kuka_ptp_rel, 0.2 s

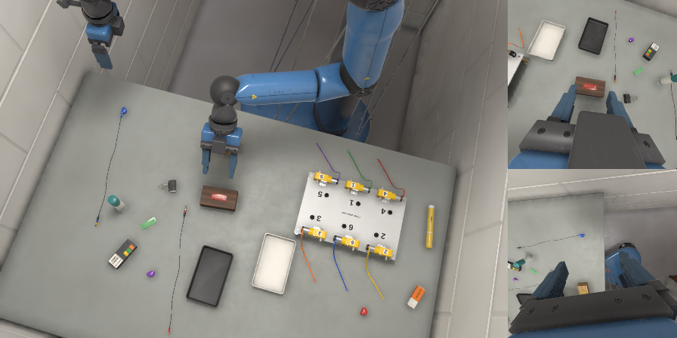R joints -18 29 88 0 -112 -136, 582 -51 267, 8 3 -100, -43 -90 -6, 94. L joints -8 -14 113 -37 -85 70, 405 305 153, 28 56 -78, 90 -44 0, 57. Torso joints 831. Base. Camera 424 673 1322, -9 -28 -96, -96 29 0

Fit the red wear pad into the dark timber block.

END
